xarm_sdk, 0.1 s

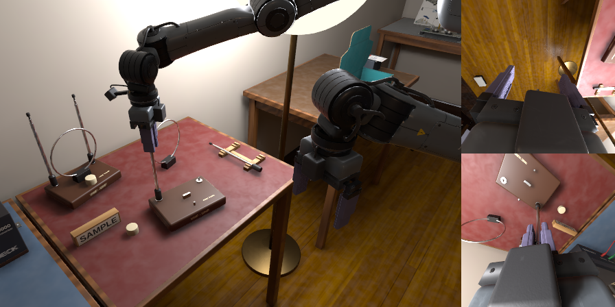R 623 -470 225, 0 0 -100, 63 78 0, 16. L 462 -37 280, 0 0 -100, 0 -100 0, 94. Base. Camera 844 255 698, -45 -69 -56, -84 54 0
right.set_servo_cartesian([623.2, -470.2, 225.2, -180.0, 0.2, 140.9])
right.set_gripper_position(145)
left.set_servo_cartesian([461.9, -37.0, 279.9, 180.0, 0.0, 0.0])
left.set_gripper_position(850)
base.move(0.0, 0.0, 0.0)

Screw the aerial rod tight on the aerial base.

right.set_servo_cartesian([623.0, -470.3, 225.4, -180.0, 0.2, 154.9])
right.set_gripper_position(0)
left.set_servo_cartesian([461.9, -36.8, 280.0, 180.0, 0.0, 0.0])
base.move(-0.2, 0.0, 0.0)
